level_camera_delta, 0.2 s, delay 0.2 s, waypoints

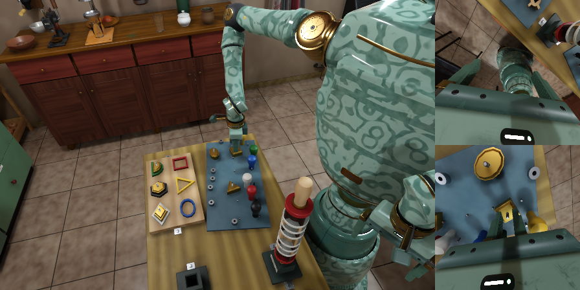R 30 763 756, 0 100 1, 1 -1 100, 22. L 325 590 242, -3 100 -2, -63 0 78, 110. Base. Camera 810, -4 70 71, 100 6 0

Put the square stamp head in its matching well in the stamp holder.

R500499500500500500478 L500501500499500500500 B500500501
